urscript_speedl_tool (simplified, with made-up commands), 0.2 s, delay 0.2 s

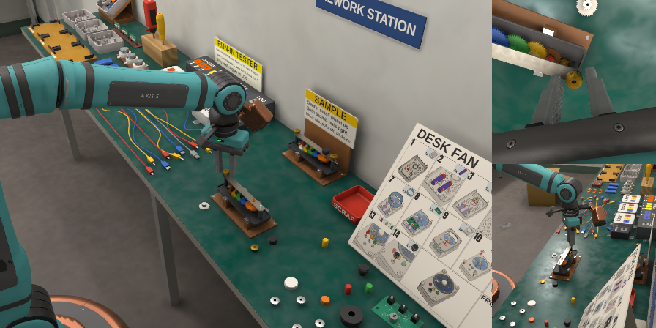R -53 753 984, 0 100 0, -92 0 39, 27. Camera 1639, 0 60 80, 100 0 0

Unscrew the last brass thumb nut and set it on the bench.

speedl(in_tool([0.001, 0.000, 0.002, 0.01, -0.04, 2.09]), a=5)
rq_move(192)
